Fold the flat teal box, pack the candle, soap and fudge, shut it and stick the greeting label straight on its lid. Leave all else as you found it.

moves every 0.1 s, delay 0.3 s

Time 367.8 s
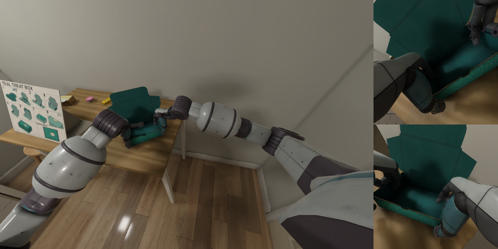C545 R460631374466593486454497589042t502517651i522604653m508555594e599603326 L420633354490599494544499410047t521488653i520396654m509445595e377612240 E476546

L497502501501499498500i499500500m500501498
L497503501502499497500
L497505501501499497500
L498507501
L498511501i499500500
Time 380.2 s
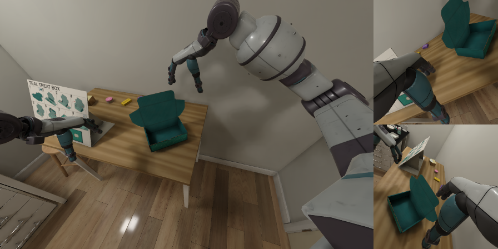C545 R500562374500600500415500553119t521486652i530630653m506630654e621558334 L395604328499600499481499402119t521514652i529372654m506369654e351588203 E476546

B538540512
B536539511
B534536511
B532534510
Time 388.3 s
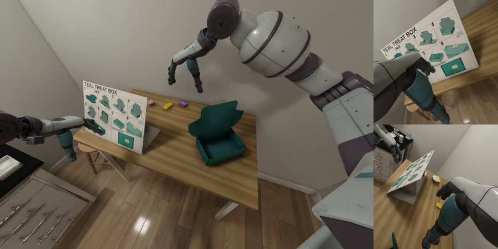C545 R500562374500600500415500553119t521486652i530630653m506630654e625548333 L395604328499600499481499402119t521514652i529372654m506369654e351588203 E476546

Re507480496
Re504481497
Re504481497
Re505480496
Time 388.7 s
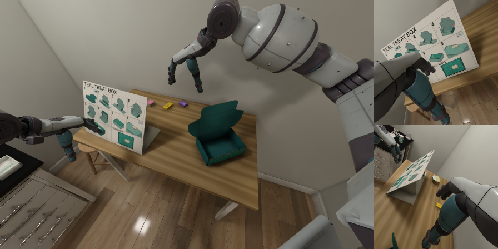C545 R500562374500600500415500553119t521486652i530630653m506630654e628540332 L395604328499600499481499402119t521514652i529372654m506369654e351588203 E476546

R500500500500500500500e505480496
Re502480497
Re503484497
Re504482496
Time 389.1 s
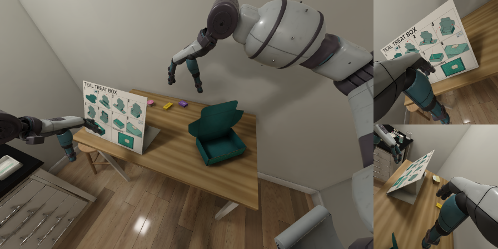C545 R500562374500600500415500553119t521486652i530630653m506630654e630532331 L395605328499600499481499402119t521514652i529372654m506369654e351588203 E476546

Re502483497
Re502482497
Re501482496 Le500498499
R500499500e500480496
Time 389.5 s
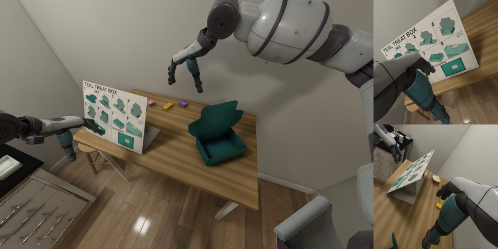C545 R500562374500600500415500553119t521486652i530630653m506630654e631524329 L395604328499600499481499402119t521514652i529372654m506369654e351588203 E476546

Re500481496
Re500482496
Re499481496
R501500500e499483496
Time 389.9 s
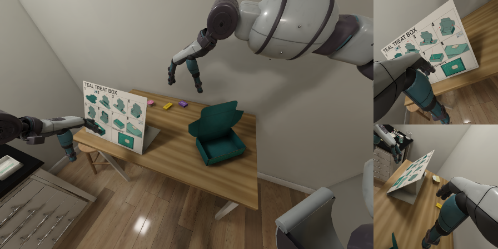C545 R500562374500600500415500553119t521486652i530630653m506630654e631517328 L395605328499600499481499402119t521514652i529372654m506369654e351588203 E476546

Re500485496
hold
hold
hold
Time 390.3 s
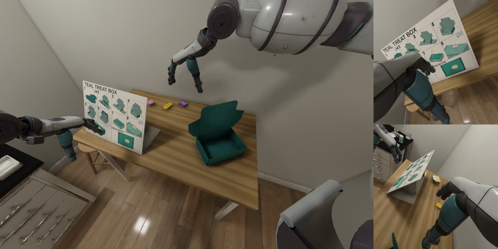C545 R500562374500600500415500553119t521486652i530630653m506630654e631510326 L395604328499600499481499402119t521514652i529372654m506369654e351587203 E476546

hold
hold
hold
R491508510t500505501i500497501m500499500
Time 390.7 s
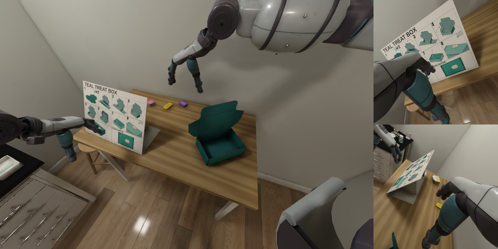C545 R500562374500600500415500553119t521486652i530630653m506630654e631510326 L395605328499600499481499402119t521514652i529372654m506369654e351588203 E476546

R481517521501501499500t500509501i500492501m500495500
R470528533501502499500t500511501i500489501m500492500e467497524
R464532539502503500500m500490500e462498526
R462534542502503501500t500506500i500495500m500494500e458501527
R462534542502503501500i500496500m500495500e456506527
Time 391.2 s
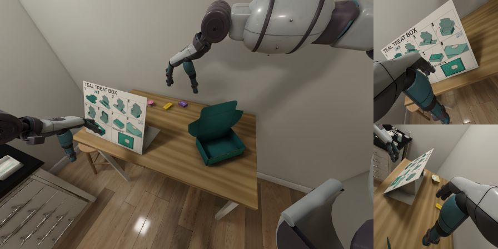C545 R494568381500600500416500554108t522495653i530621655m506625654e624509332 L395604328499600499481499402119t521514652i529372654m506369654e350588203 E476546

R463535541502503501500i500499500m500499500e455507525
R463535542502503501500t500506500i500496500m500497500e454512524
R462534542503503501500t500501500i500499500m500497500e453513522
R461534543503503502500e452514520
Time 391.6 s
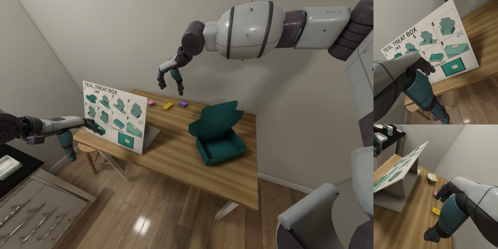C545 R479582398500600501418500557096t522501653i530616655m506618654e606511343 L395605328499600499481499402119t521514652i529372654m506369654e351588203 E476546

R462535542503503501500
R462534542503503501500
R462533542503503501500e448524514
R462534542503503502500e447525511
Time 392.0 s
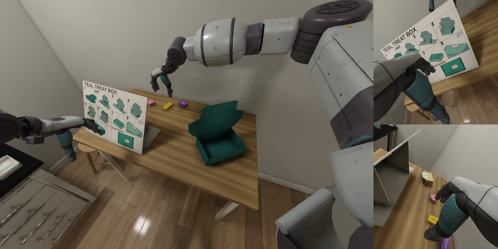C545 R465595415500600503420498560092t522502653i530614655m506615654e586516351 L395604327499600499481499402119t521514652i529372654m506369654e351587203 E476546

R462533543503503502500e443527509
R463534541502503501500e443531505
R468530536502503501500e448529502
R474523528503503501500
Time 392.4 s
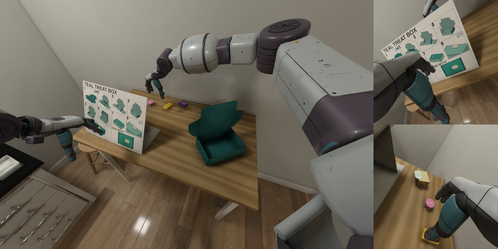C545 R448610434499600505423496564092t522502653i530614655m506615654e564527356 L395605328499600499481499402119t521514652i529372654m506369654e350587203 E476546

R486512517
hold
hold
R500499500
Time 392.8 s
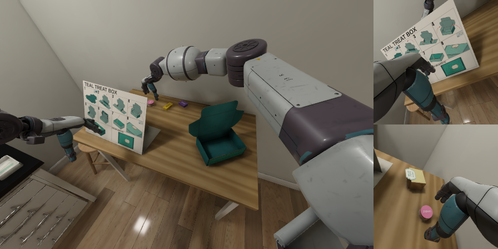C545 R439619443498600506425495566092t522502653i530614655m506615654e547537356 L395605328499600499481499402119t521514652i529372654m506369654e351587203 E476546

hold
R494507503t500505500i500496500m500496500
R487518507t500506500i500495500m500495500
R484528508t500506500i500495500m500495500
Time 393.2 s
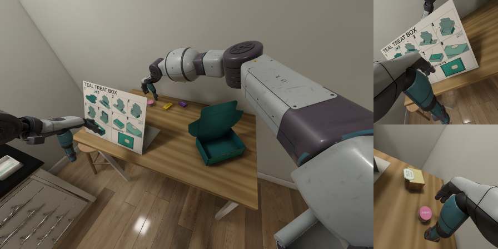C545 R439618444498600508425494566092t522502653i530614655m506615654e547537356 L395605328499600499481499402119t521514652i529372654m506369654e350588203 E476546

R488530506t500505500i500495500m500495500
R494527503t500505500i500495500m500495500
R498525501t500505500i500495500m500495500e490515498
R500520500t500505500i500495500m500495500e494510498
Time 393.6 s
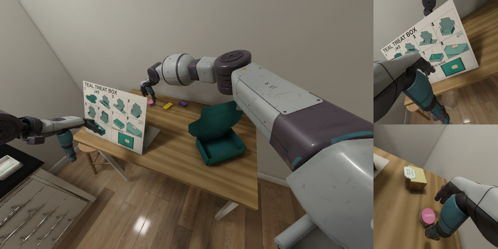C545 R435628446498600507425494566080t522508653i530608655m506609654e539545355 L395605328499600499481499402119t521514652i529372654m506369654e351588203 E476546

Rt500505500i500495500m500495500
Ri500495500m500495500
Rt500504500i500495500m500495500
Rt500504500i500495500m500495500
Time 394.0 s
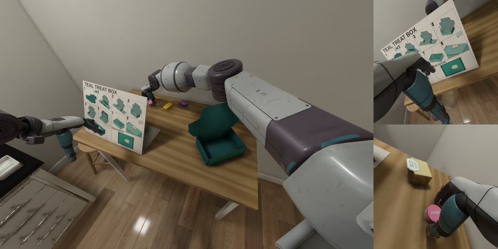C545 R434635447498600508425493566066t522515653i530601655m506602654e536550354 L395604328499600499481499402119t521514652i529372654m506369654e351587203 E476546

Rt500504500i500495500m500495500
R500501500t500504500i500495500m500495500
Rt500504500i500495500m500495500
Rt500504500i500495500m500495500
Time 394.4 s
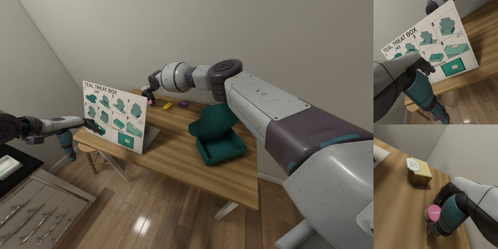C545 R434635447498600508425493566057t522519653i529596655m506597654e536549354 L395604328499600499481499402119t521514652i529372654m506369654e351587203 E476546

Rt500504500i500495500m500495500
Rt500499500i501500500m500495500
Rm500495500
Rm500495500
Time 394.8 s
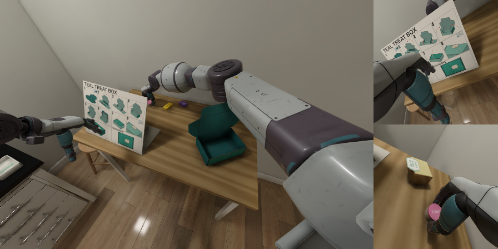C545 R434635447498600508425493566047t522522653i529590655m506590654e536550354 L395604328499600499481499402119t521514652i529372654m506369654e351587203 E476546

Rm500495500
Rt500503500i499499500m499500500
Rt500507500i499496500
Rt500511499i500494499m500500499
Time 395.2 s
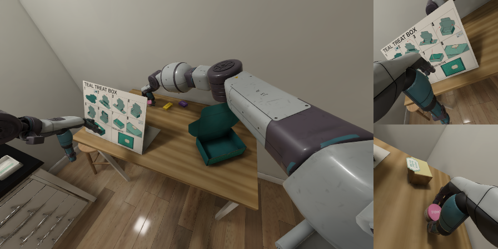C545 R434635447498600508425493566047t522521653i530591655m506585655e536550354 L395604328499600499481499402119t521514652i529372654m506369654e351587203 E476546

Rm500497499
Rt500510499i500493499m501495499
hold
hold
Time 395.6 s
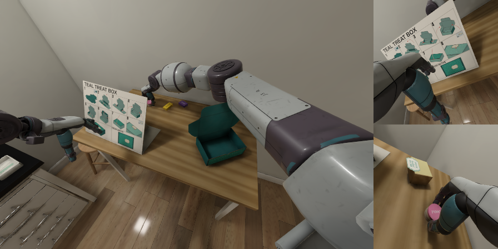C545 R434635447498600508425494566044t521524653i530590655m506586654e536550354 L395604328499600499481499402119t521514652i529372654m506369654e351587203 E476546

Rm500496499
hold
R502493500
R505482499500499500500
R517475496500498500500
R535479491500497500500e547479506
R551487487499496500500e560481505
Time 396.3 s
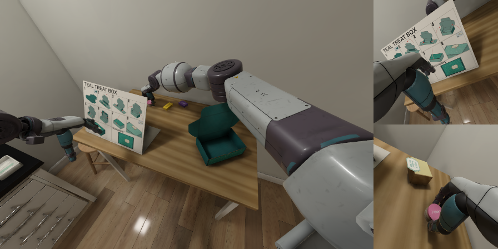C545 R434634446498600508425494566043t521523653i530589655m506585655e538548355 L395604328499600499481499402119t521514652i529372654m506369654e351587203 E476546

R557492486499495500500e564486502
R557495486499494501500e563493499
R556497485499494500500e561495495
R556496485499494500500e559495492
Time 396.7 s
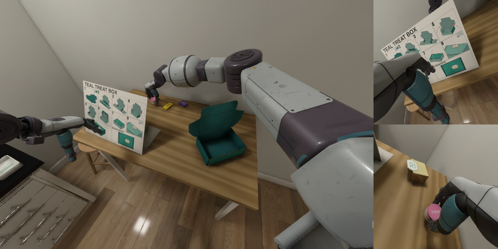C545 R448627443498600508422494563043t521523653i530589655m506585655e559540357 L395605328500600499481499402119t521514652i529372654m506369654e351588203 E476546

R555495485499495500500e557497489
R556496485499495500500e555499487
R556495485499495500500e554500484
R556496486499494500500e552501482
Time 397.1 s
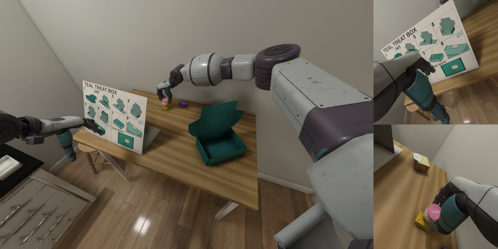C545 R471625436497600508417493556043t521523653i530589655m506585655e583538353 L395604328500600499481499402119t521514652i529372654m506369654e351588203 E476546

R556496486498494500500e550502480
R557497485498494500500e547503479
R556495485499495500500
R556495486499495500500
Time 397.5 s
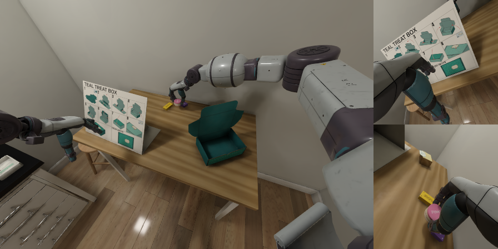C545 R492623431497600508414493550043t521523653i530589655m506585655e604538346 L395604328500600499481499402119t521514652i529372654m506369654e350588203 E476546

R556497485499495500500
R556496486499494500500e540502473
R556496486499494500500e538500472
R555495486499495500500t502510498e535500472
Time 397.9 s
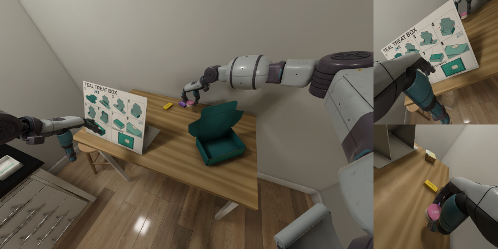C545 R515621424496600507410493544043t521523653i530589655m506585655e622539336 L395605328500600499481499402119t521514652i529372654m506369654e351588203 E476546

R556495485499495500500e533501472
R556495485499495500500e532500470
R556496486499495500500e529500471
R556494487499495500500
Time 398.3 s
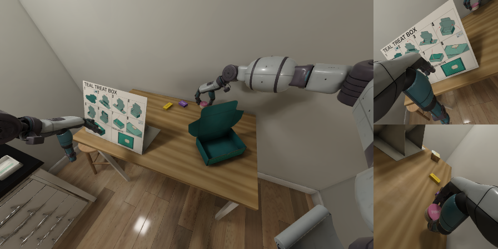C545 R537620418495600507407493537043t522524653i530589655m506585655e637539324 L395605328500600499481499402119t521514652i529372654m506369654e351588203 E476546

R556496486499494500500
R556496486499494500500
R556496486499495500500
R555496485499495499500
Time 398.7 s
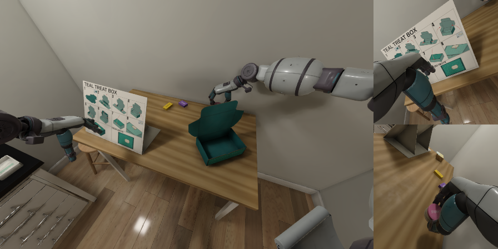C545 R559618412495600506405493530043t522524653i530589655m506585654e648539312 L395604328500600499481499402119t521514652i529372654m506369654e351588203 E476546

R554495483500495499500t500510499
R547495475500495500500
R537497463499495500500
R523499452499496500500
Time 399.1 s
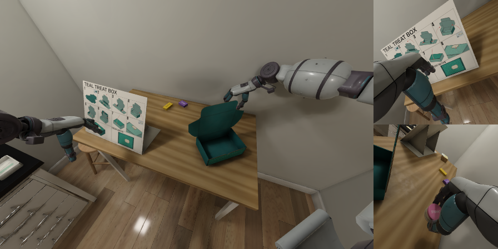C545 R583616405495600506403494522043t522524653i530589655m506585654e657539301 L395604328499600499481499402119t521514652i529372654m506369654e351587203 E476546

R511499446499496500500
R504499443499497500500e520497456
R501499443499497500500e518500455
R494500446499496500500e514498459
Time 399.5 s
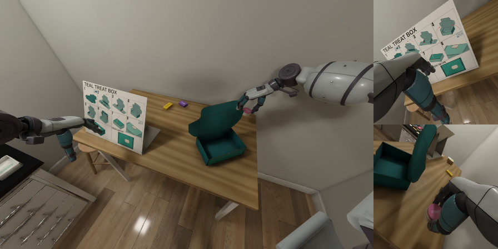C545 R594615390494600506402493517043t522523653i530589655m506585654e665536284 L395604328499600499481499402119t521514652i529372654m506369654e350587203 E476546

R482499450499495500500e510496469
R469502456499495500500e505497483
R457500466500495500500e500499498
R450500472499495500500e497500510
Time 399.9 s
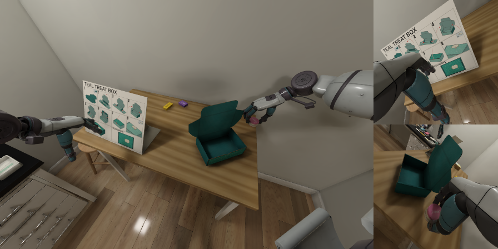C545 R593615368494600506401494512043t522523653i530589655m506585654e671535269 L395604328499600499481499402119t521514652i529372654m506369654e350588203 E476546

R448501475499494500500e495502517
R449499476500494501500
R450501475500494501500
R449500474499495501500
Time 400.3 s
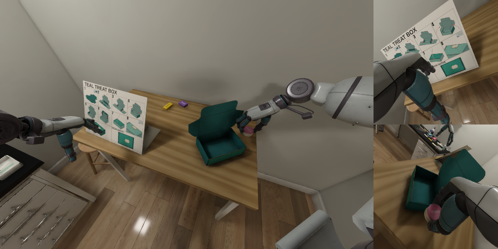C545 R576615354495600505400495505043t522523653i530589655m506585654e671535270 L395604328499600499481499402119t521514652i529372654m506369654e351587203 E476546

R449500474499495501500
R453500477500495501500
R461500481500496501500t499510499
R474500487500497501500
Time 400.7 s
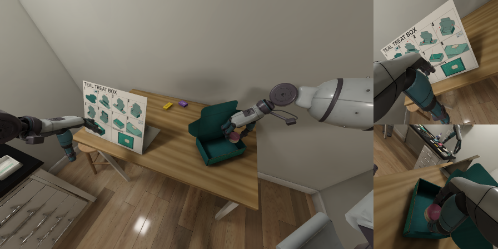C545 R555615344494600504400494497043t522523653i530589655m506585654e667536280 L395604328499600499481499402119t521514652i529372654m506369654e350587203 E476546

R488500494
R497499498
hold
hold
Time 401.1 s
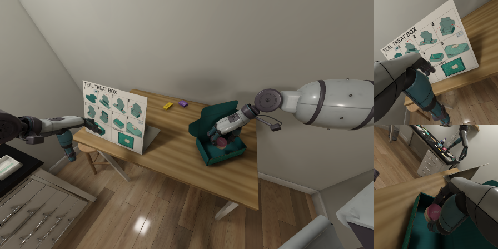C545 R541615337494600504401494492043t521523654i530589655m506585655e664537287 L395604328499600499481499402119t521514652i529372654m506369654e351587203 E476546

R501507500
R501514499
R502522498500501500500
R502525498
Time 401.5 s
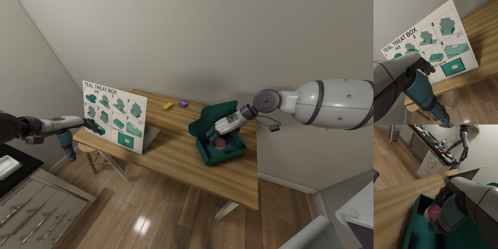C545 R541615337493600504401493492043t521523654i530589655m506585655e664537287 L395604328499600499481499402119t521514652i529372654m506369654e351587203 E476546

R502527499500501500500
R501526500
R500524500
R500520500
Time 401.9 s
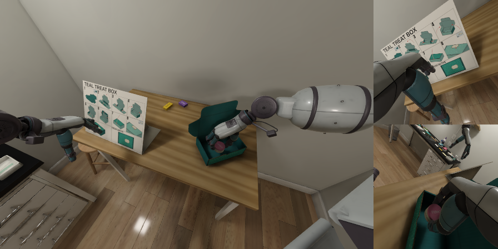C545 R541624336493600504400493493043t521523654i530589655m506585655e664538288 L395604328499600499481499402119t521514652i529372654m506369654e351587203 E476546

R500513500
R500508500
Rt501510498i499494499
hold
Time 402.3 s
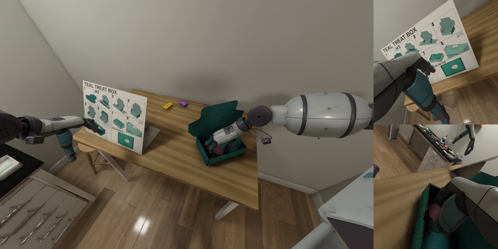C545 R542633336493600504400493493043t521523654i530589655m506585655e662539291 L395604328499600499481499402119t521514652i529372654m506369654e351587203 E476546

R500500500
hold
hold
Rt501505499i500497499m500498499
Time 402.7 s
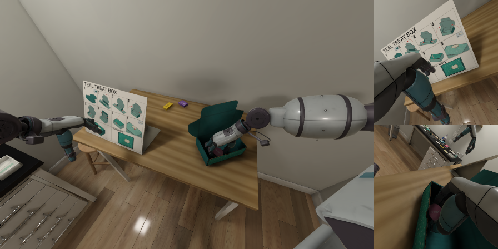C545 R541635337493600504400493493043t521523653i529589655m506585655e662539291 L395604328499600499481499402119t521514652i529372654m506369654e351587203 E476546

Rt500500501i500499500m500499500
Rt500499500i500501500m500501500
Ri500501500
Rt500500499i500501500m500502500
Rt500499500i500502500m500502500
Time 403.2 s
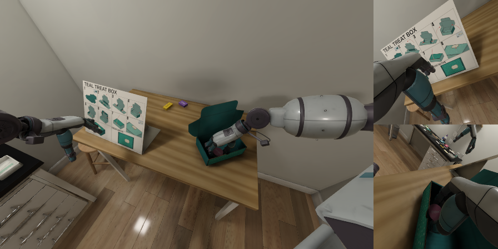C545 R541635337493600504400493493046t521521654i529590655m506586655e662539291 L395604328499600499481499402119t521514652i529372654m506369654e351587203 E476546

Rt500495500i500506500m500505500
Rt500494500i500507500m500511500
Rt500496500
Rt501500500
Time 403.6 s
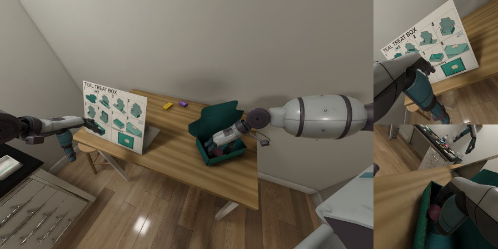C545 R541635337493600504400493493053t521519653i530594655m506590655e662539291 L395604328499600499481499402119t521514652i529372654m506369654e351587203 E476546

Rt500502500
hold
Rt500501500
hold
R500489500
R500471500
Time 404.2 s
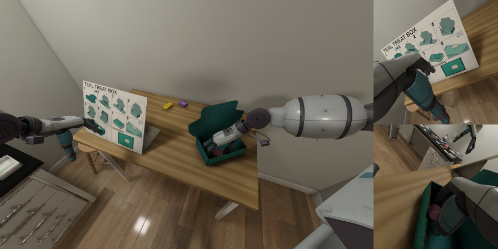C545 R541635337493600504400493493059t521518653i530598655m506598655e662539291 L395604328499600499481499402119t521514652i529372654m506369654e351587203 E476546

R500454500
R500449500
R500460500
R500480500
R500496500
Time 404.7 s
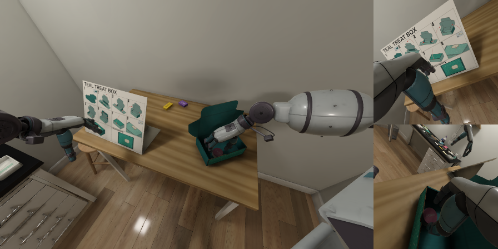C545 R541622336493600504400493493059t521518653i530598655m506598655e664537286 L395604328499600499481499402119t521514652i529372654m506369654e351587203 E476546

R500500501
hold
R500497500t500498500i500502500m500502500
R500485500t500495500i500505500m500505500
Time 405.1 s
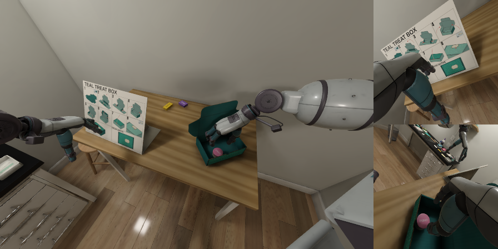C545 R542614336493600504400493493059t521518653i530598655m506598655e665536285 L395604328499600499481499402119t521514652i529372654m506369654e351587203 E476546

R500469500t500492500i500508500m500508500
R500452501t500492500i500507500m500507500
R500441500t500495500
R500435500500500499500
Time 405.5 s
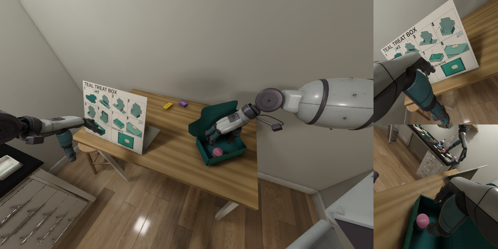C545 R541608336493600504400493493069t521514653i530603655m506603655e666535284 L395604328499600499481499402119t521514652i529372654m506369654e351587203 E476546

R499435501
R497436505500501499500
R492440512500502500500
R481457527499505500500
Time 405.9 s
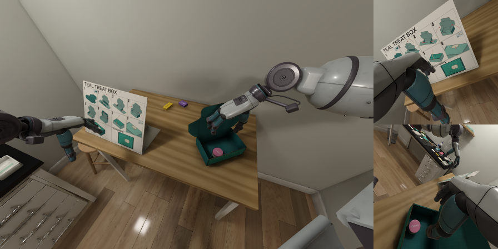C545 R542587337494600505400494493077t521509653i530607655m506607655e666533282 L395604328499600499481499402119t521514652i529372654m506369654e351587203 E476546

R469476542499508499500
R461492552499510498500e468502558
R459499555500511498500e464500555
R460500555501511499500
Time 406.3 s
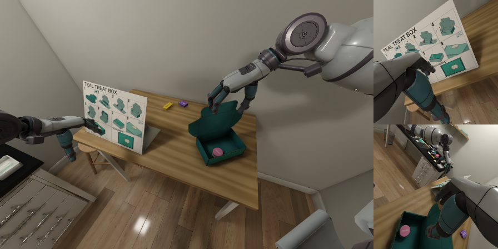C545 R537566344494600504400494498077t521509653i530607655m506607655e660534295 L395604328499600499481499402119t521514652i529372654m506369654e350588203 E476546

R461501553501511499500
R461500553502511499500
R460502554502511499500e459498541
R460502555502511499500e458496538
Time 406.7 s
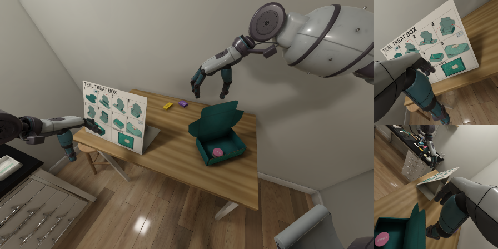C545 R520564367497600504401497514077t521509653i530607655m506607655e645534316 L395604328499600499481499402119t521514652i529372654m506369654e351587203 E476546

R460501555501511499500e456496536
R460500554501511499500e454498534
R460502554502511499500e452498532
R460502554502511499500e451496529
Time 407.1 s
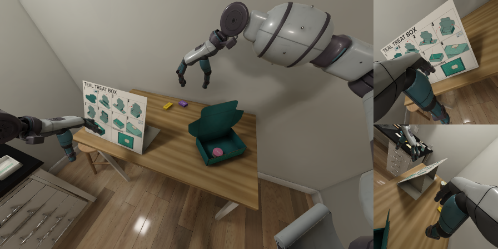C545 R505564389499600504404498529077t521509653i530607655m506607655e628533332 L395604328499600499481499402119t521514652i529372654m506369654e351587203 E476546

R460502554502511499500e449496527
R460501555502511498500e446494525
R461505554502511498500e444495523
R463513549502510499500e449499518
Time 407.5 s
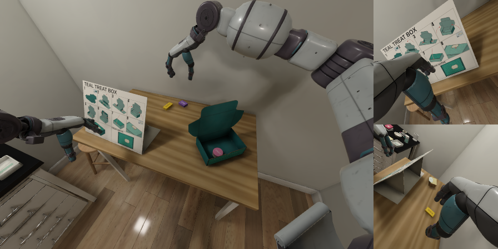C545 R489564411502600504410500543077t521509653i530607655m506607655e608532344 L395604328499600499481499402119t521514652i529372654m506369654e351587203 E476546

R469528542502509499500e457507513
R481548527e473518508
R492561512e492525502
R500568503e503529499
